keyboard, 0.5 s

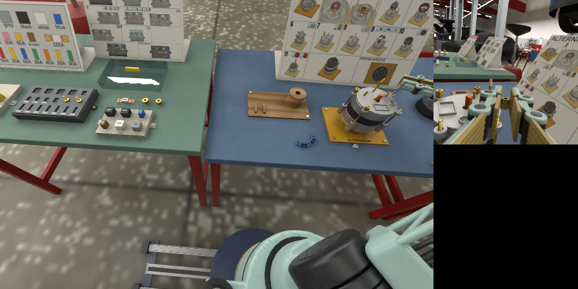R 645 447 521, -85 8 52, 53 0 85, 13. Base. Camera 1443, 0 85 53, 100 0 0

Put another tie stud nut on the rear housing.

> a1 f10 s5 i2 q2 j2 x13
